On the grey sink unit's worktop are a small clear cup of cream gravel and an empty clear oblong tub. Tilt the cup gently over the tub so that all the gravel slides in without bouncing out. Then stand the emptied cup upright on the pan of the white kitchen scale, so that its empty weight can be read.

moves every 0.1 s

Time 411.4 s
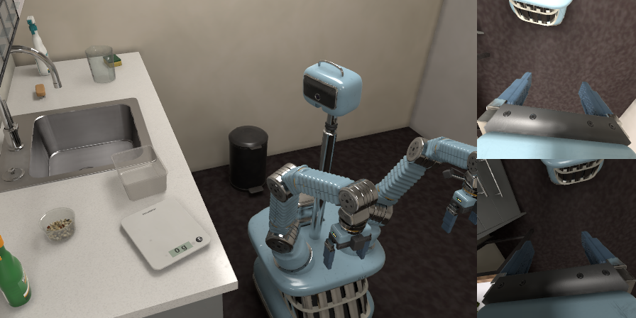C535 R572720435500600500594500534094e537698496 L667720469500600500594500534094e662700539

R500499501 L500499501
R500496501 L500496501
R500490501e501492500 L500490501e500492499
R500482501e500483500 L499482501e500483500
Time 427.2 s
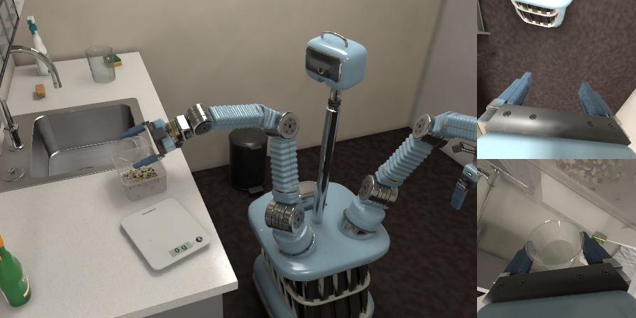C535 R417667492410529468543563435088e535676548 L667697469500600501594500534094e662677539

hold
hold
hold
R501498499504499501500
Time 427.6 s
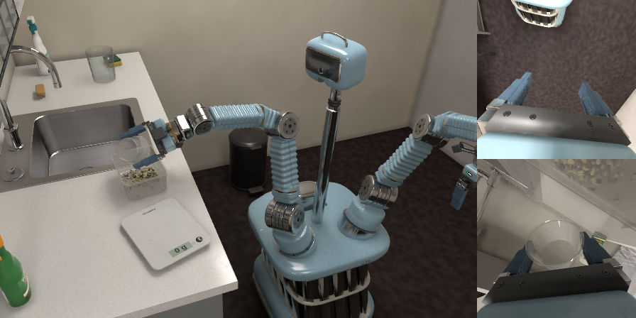C535 R417667492410529468543563435088e535676548 L667697469500600501594500534094e662677539

R502497497509497503500
R504495493516494506500
R506493489522492507500
R509492484529491509500
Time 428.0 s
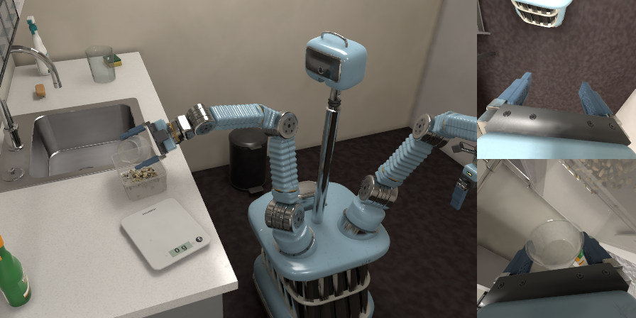C535 R419666489410530467543577453088e534676549 L667697469500600501594500534094e662677539

R511491479533490510500
R513490477534488511500
R514490476534488511500
R514492476534488511500
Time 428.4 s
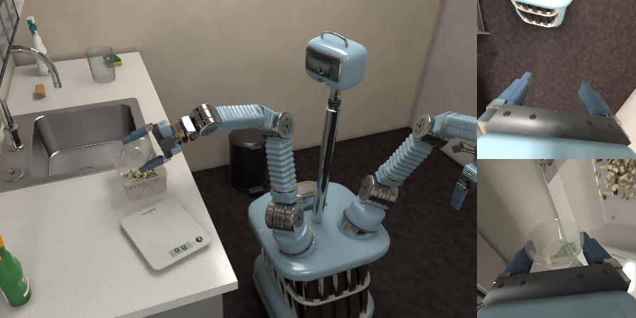C535 R424663480411532468534594500088e531676547 L667697469500600501594500534094e662677539

R514494475534488511500
R514498475534487511500
R514504474534487511500
R514510475534487511500
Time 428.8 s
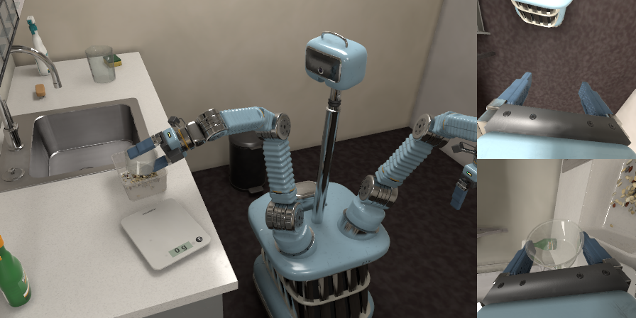C535 R429662469411534468515586549088e528676544 L667697469500600501594500534094e662677539

R514514474534487511500
R514518474534487511500
R514520474533487511500
R514521475533486510500
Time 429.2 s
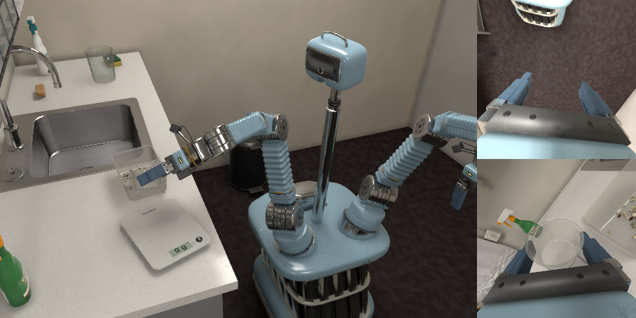C535 R435670458412535469492554584088e526675541 L667697469500600501594500534094e662677539

R514522474534486510500
R515523472534486510500
R516525472530487510500
R514526476520491506500
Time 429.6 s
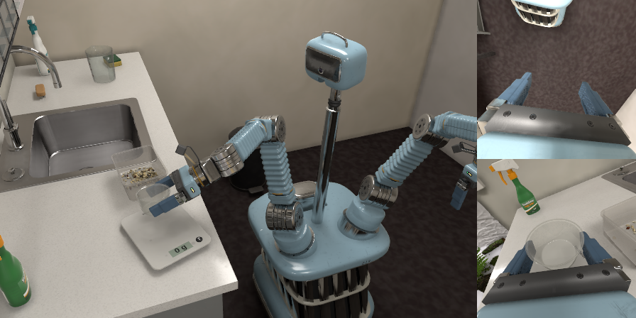C535 R441680447413537469470509595088e524675536 L667697469500600501594500534094e662677539

R510526483510496503500
R505521491
R502515497
R501507500
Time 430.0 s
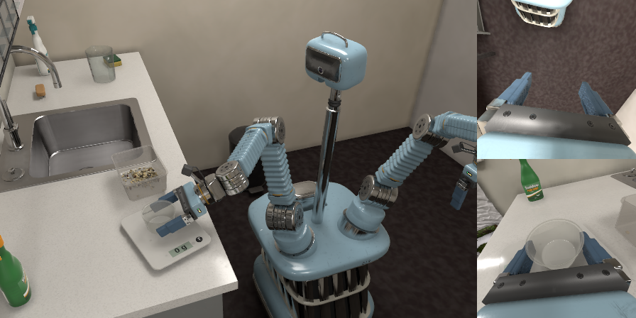C535 R444689442413538469467499594088e524674534 L667697469500600501594500534094e662677539

hold
hold
hold
R500500501500500500506
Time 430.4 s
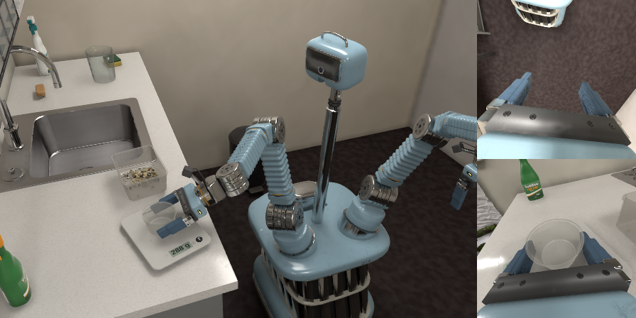C535 R444689442413537469466500594088e524674534 L667697469500600501594500534094e662677539

hold
hold
hold
R502496503
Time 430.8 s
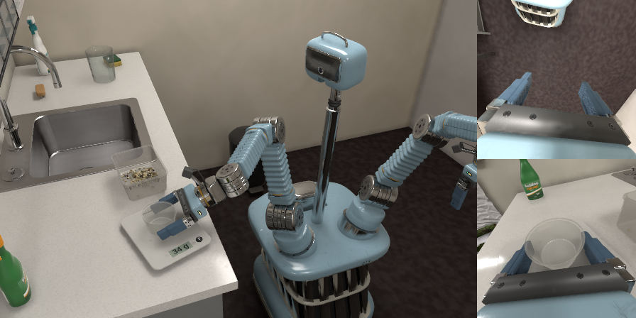C535 R444690442413537469466499594094e524674534 L667697469500600501594500534094e662677539

R506495504
R512493505
R519490507
R525487510
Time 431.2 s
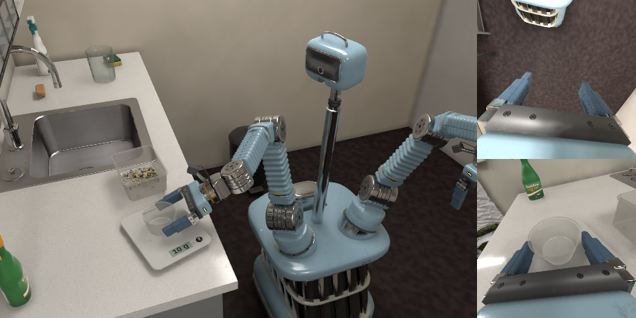C535 R448688443413537469466500594094e525675537 L667697469500600501594500534094e662677539

R530484512
R532482513
R533481513
R530482512
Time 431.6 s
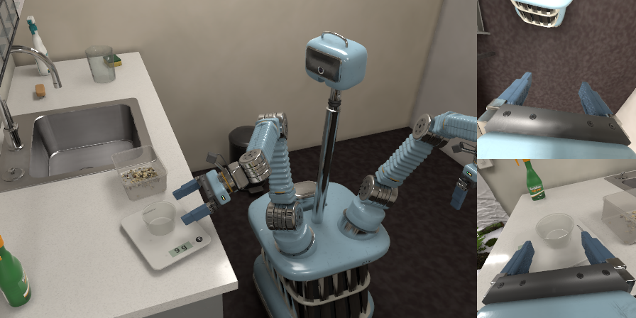C535 R461681448413537469466500594094e528675543 L667697469500600501594500534094e662677539

R525483510
R519487508
R513490506
R507494503
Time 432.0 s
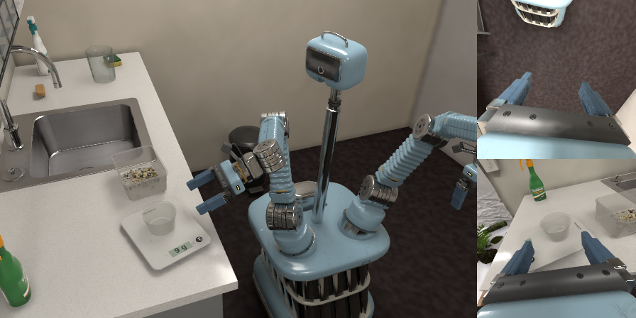C535 R469676451413537469466500594094e530676546 L667697469500600501594500534094e662677538

hold
R500498501
hold
hold
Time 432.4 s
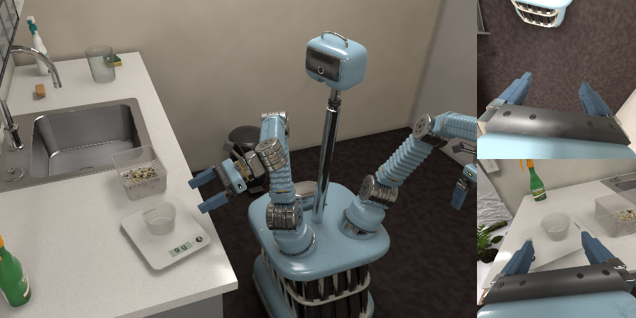C535 R470676451413537469466499594094e530676545 L667697469500600501594500534094e662677539

R500499501
hold
hold
hold
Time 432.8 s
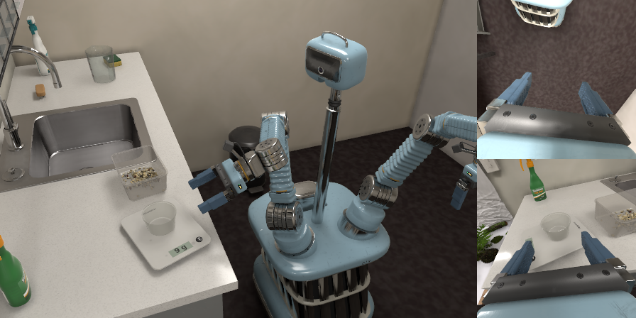C535 R470676451413537469466500594094e530676545 L667697469500600501594500534094e662677539

done
